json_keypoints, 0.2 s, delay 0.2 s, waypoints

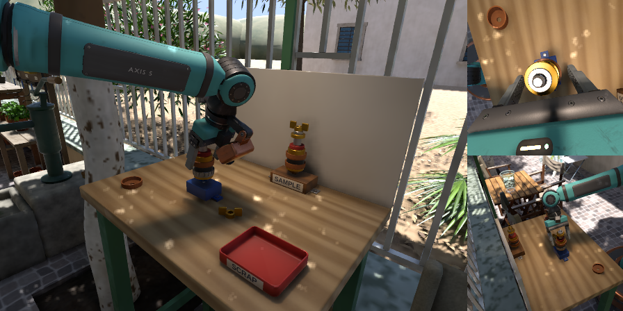R 604 118 102, -15 39 -91, 93 36 0, 86. Camera 369 -516 366, 42 84 -35, 90 -45 2
{"arm": {"points": [622.0, 71.4, 211.0, 554.4, 98.8, 102.0, 653.0, 137.4, 101.9]}}

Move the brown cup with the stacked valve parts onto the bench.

{"arm": {"points": [622.4, 71.4, 213.2, 573.0, 105.8, 104.2, 635.2, 130.3, 104.2]}}
